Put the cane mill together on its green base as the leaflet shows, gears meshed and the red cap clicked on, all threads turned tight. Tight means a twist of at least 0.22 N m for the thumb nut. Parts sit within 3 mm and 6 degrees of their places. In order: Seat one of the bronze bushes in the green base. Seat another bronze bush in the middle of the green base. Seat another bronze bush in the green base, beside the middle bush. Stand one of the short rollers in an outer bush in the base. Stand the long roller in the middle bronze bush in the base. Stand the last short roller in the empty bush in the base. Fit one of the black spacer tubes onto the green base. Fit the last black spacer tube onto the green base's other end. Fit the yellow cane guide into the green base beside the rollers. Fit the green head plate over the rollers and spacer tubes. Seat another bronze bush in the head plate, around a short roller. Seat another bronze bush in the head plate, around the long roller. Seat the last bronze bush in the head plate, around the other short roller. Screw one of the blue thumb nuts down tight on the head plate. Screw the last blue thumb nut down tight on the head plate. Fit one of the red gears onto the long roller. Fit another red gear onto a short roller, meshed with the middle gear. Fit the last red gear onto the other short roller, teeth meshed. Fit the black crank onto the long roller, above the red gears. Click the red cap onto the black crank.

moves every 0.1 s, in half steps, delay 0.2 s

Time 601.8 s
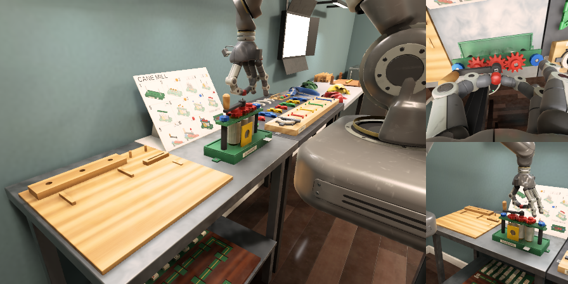C522 R528545476500600500573500569016t500477657i530594676m500516659r470594676e541430389

hold
R498506501498500501500
R498512501495500503500
R498514501
R499512502499500502500
R499510502
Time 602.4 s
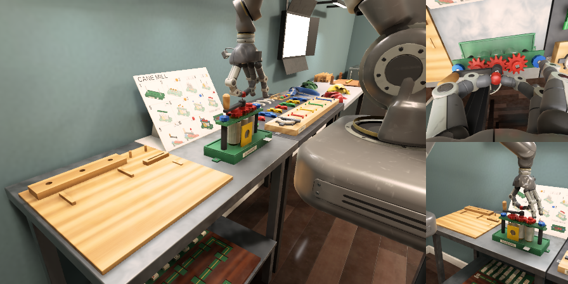C522 R527547476499600498573502568016t500477657i530594676m500516659r470594676e541431391

R500512500
R500512500
R500510500
hold
hold
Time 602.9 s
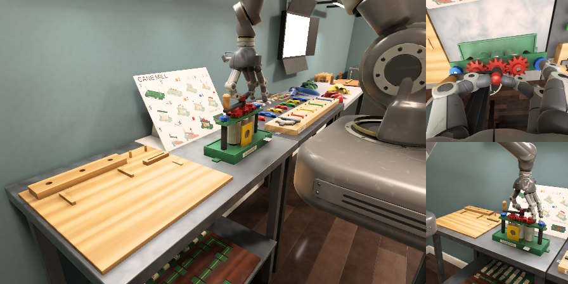C522 R527550476499600498573502568016t500477657i530594676m500517659r470594676e540432393

R499510498t500510495i500502499m500483492r500502499
R499514498t500517491i500504498m500473484r500504498
R501518498t500521488i500502499m500467478r500503499
R501524498t500521489r500501500
R499526498i500498501r500498501
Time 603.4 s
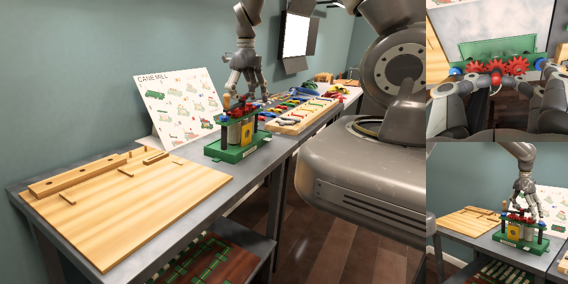C522 R527551476499600498573502568015t500478655i530597675m500517658r470596675e540432393

R499530498m500466477
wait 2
R499524498
R499518498
R499510498
R499502498
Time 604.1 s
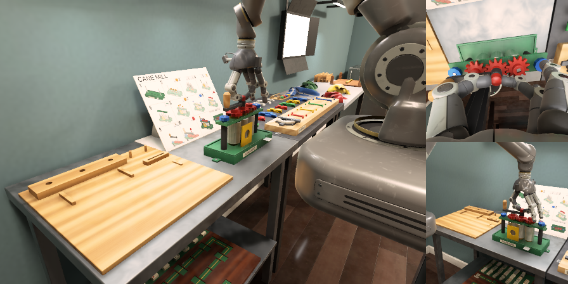C522 R527551476498600499573502568015t500478655i530595676m500517658r470595676e540432393

R499498498
R499494498
R501494498
hold
R500496500
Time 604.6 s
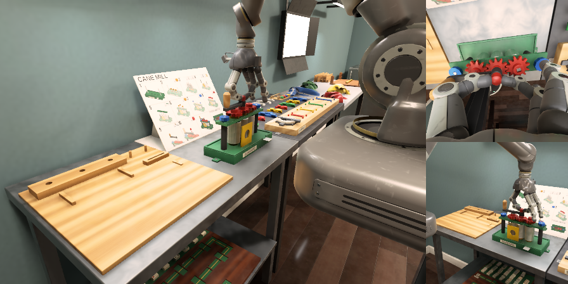C522 R527550476499600498573502568014t500479656i530595676m500517659r470595676e540432392

hold
Rt500516491m500472482
Rt500506497m500489495
R500498500t500499500m500500501
R500502500t500498499m500502500
Rt500497499m500503500
Rt500497499m500504499
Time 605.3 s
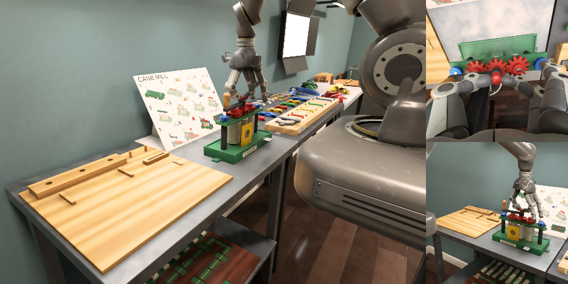C522 R527550476499600498573502569016t500478657i530595676m500517660r470595676e540432392

R500498500t500488502i500514493m500514500r500514493
R500486500t500485506i500520489m500520508r500520489
R500472500t500481516i500520488m500525518r500520488
R501452498t500474517i500515489m500521515r500515489
R501434496t500480513i500510492m500516509r500511491
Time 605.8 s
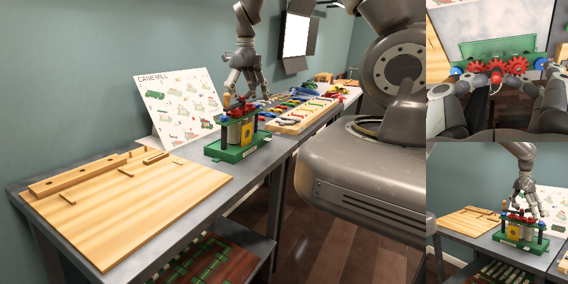C522 R527549476499600498573502569039t500468659i530607670m500531662r470607670e540432392

R506424485t500488506i500507494
R512422472i500504496
R517430453r500502498
R524444438t500501499i500502499
R527462427
